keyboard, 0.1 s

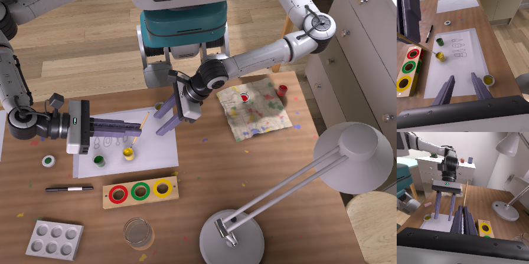R -171 724 402, 90 41 15, 17 0 -99, 5. L -128 843 491, -62 78 -11, -18 0 98, 51. Base. Camera 1629, -1 88 48, 100 1 0

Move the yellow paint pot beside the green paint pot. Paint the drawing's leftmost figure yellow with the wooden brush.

R> x5 L> d1 f6 w1
